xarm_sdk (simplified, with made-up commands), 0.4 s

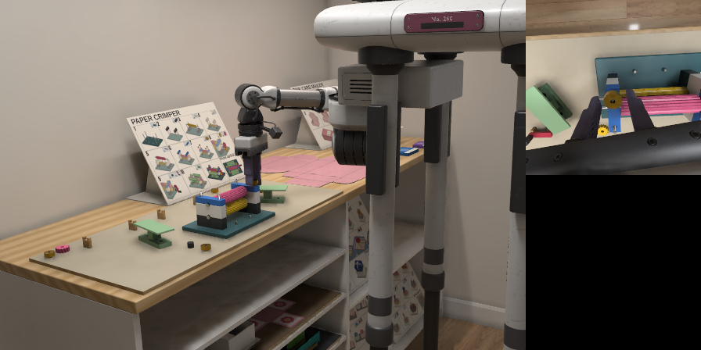R 592 -71 982, 0 0 -100, -17 98 0, 37. Base. Camera -369 1233 1381, 56 -79 -23, -82 -57 -4
arm.set_servo_cartesian([592.3, -70.9, 981.6, 180.0, 0.0, -169.9])
arm.set_gripper_position(285)
base.move(0.0, 0.0, 0.0)

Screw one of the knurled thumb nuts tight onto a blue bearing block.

arm.set_servo_cartesian([592.6, -71.0, 981.3, 180.0, 0.1, -146.7])
arm.set_gripper_position(0)
base.move(-0.1, 0.0, 0.0)
